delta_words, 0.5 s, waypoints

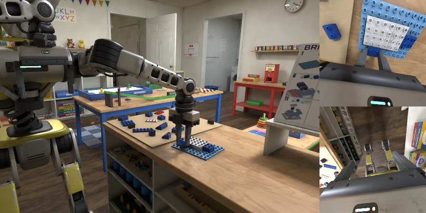R -312 95 579, 0 100 0, -78 0 -63, 110. L 90 309 742, 0 100 0, 71 0 -71, 30. Base. Camera 1144, 0 23 97, 100 -1 0

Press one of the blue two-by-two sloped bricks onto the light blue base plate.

L right 4 down 7 near 1 tipaway 0 close 30
